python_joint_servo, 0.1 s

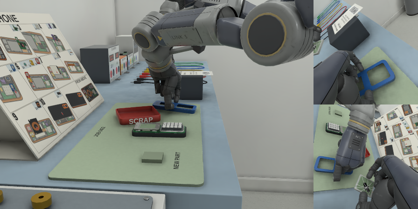R joints 59 50 -58 72 77 -88 -61, 499 -301 104, -8 4 -100, 46 89 0, 19, tips 16 23 107, 17 69 108, 6 45 63, -10 43 56, -22 42 51. L joints -38 48 2 38 33 -69 -63, 453 -215 13, -5 0 -100, 7 100 0, 27, tips 16 -18 107, 17 -77 108, 6 -44 69, -10 -41 61, -22 -40 55. Torso joints 678. Base. Camera 334 584 243, 20 -94 -26, -98 -20 -2
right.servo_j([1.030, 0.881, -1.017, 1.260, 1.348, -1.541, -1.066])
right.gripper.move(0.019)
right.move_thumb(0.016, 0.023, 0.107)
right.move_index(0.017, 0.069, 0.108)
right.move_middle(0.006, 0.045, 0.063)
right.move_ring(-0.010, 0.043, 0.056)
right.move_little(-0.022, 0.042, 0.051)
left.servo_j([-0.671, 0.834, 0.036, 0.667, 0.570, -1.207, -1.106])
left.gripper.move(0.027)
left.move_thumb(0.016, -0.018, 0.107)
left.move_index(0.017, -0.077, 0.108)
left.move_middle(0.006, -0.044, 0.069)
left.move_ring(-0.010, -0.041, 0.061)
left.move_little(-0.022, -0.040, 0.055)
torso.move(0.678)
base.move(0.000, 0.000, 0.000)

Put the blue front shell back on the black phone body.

right.servo_j([1.030, 0.881, -1.018, 1.262, 1.347, -1.542, -1.065])
right.gripper.move(0.003)
right.move_thumb(0.016, 0.028, 0.105)
right.move_index(0.018, 0.062, 0.105)
right.move_little(-0.021, 0.042, 0.051)
left.servo_j([-0.649, 0.801, 0.031, 0.799, 0.559, -1.298, -1.059])
left.gripper.move(0.013)
left.move_thumb(0.016, -0.026, 0.105)
left.move_index(0.018, -0.068, 0.105)
left.move_middle(0.006, -0.044, 0.066)
left.move_ring(-0.010, -0.041, 0.060)
left.move_little(-0.022, -0.041, 0.053)
